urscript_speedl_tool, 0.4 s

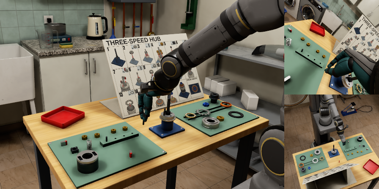R 14 342 713, -10 99 -4, -43 0 90, 0, tips 13 31 104, 14 47 105, 5 37 60. Base. Camera 422, 1 36 93, 100 -3 0

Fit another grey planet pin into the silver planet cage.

speedl(in_tool([-0.194, -0.043, -0.085, 0.02, -0.01, -0.28]), a=5)
rq_move(253)
set_thumb([0.000, 0.000, 0.000])
set_index([0.000, 0.000, 0.000])
set_middle([0.000, 0.000, 0.000])
set_base([0.000, 0.000, 0.000])
